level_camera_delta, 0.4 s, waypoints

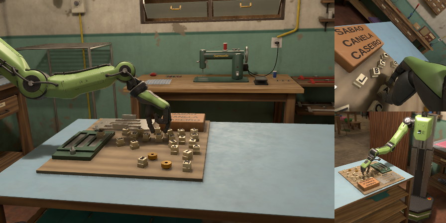R -38 356 1033, -1 99 -13, 100 -1 -9, 15, tips 15 26 125, 15 68 126, 6 43 74, -10 40 66. Base. Camera 407, -1 27 96, 100 3 0

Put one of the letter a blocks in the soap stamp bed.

R500498499508512500501t500500500i500500500m500500499r500500500 B500500500
